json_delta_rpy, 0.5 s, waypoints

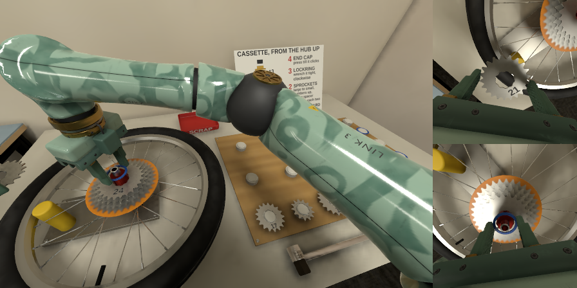R 476 146 153, -1 1 -100, 86 -50 -1, 43. L 478 342 196, 1 1 -100, -77 -64 -1, 87. Base. Head -14 43. Camera 206 -20 441, 71 -18 -68, -25 -97 0

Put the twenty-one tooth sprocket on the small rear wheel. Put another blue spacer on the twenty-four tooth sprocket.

{"right": {"position": {"x": -0.2, "y": -0.5, "z": -10.5}, "grip": 0.30}, "left": {"position": {"x": 0.0, "y": -0.3, "z": 0.3}, "grip": 0.70}, "base": {"forward": 0.0, "left": 0.1, "turn_left": 0.0}}
